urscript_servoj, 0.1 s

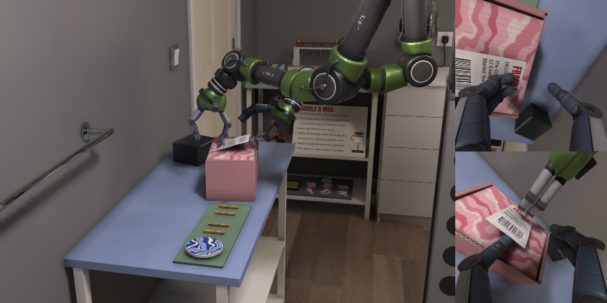R joints -20 -15 107 28 -59 26, 508 -30 185, 87 24 -42, 48 -59 65, 60, tips 0 -39 145, 12 38 147, -12 38 147. L joints -26 18 79 -35 -67 -126, 613 35 169, 8 2 -100, 92 38 8, 54, tips 0 36 145, 12 -35 146, -12 -35 147. Torso joints 784. Base. Camera 29 1607 702, 30 -90 -33, -95 -31 -2
servoj([-0.3521, -0.2638, 1.8619, 0.4854, -1.0286, 0.4488]) # right
rq_move(134) # right
set_thumb([0.000, -0.039, 0.145]) # right
set_index([0.012, 0.038, 0.147]) # right
set_middle([-0.012, 0.038, 0.147]) # right
servoj([-0.4523, 0.3190, 1.3738, -0.6031, -1.1767, -2.2045]) # left
rq_move(146) # left
set_thumb([0.000, 0.036, 0.145]) # left
set_index([0.012, -0.035, 0.146]) # left
set_middle([-0.012, -0.035, 0.147]) # left
set_torso([0.784])
set_base([0.000, 0.000, 0.0000])

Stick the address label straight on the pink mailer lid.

servoj([-0.3394, -0.2692, 1.8448, 0.5099, -1.0105, 0.4033]) # right
set_thumb([0.000, -0.040, 0.145]) # right
set_index([0.012, 0.038, 0.146]) # right
set_middle([-0.012, 0.038, 0.146]) # right
servoj([-0.4543, 0.3250, 1.3528, -0.6111, -1.1716, -2.1865]) # left
rq_move(147) # left
set_base([0.000, 0.000, 0.0001])
